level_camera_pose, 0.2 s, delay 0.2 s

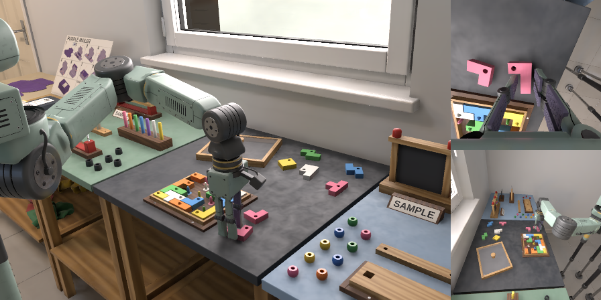R -26 561 858, 0 100 0, -53 0 -85, 31. Base. Camera 590, -3 40 92, 100 8 0
R493640464500600500447500415031 B500500500

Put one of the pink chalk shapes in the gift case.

R493641464500600500446500416016
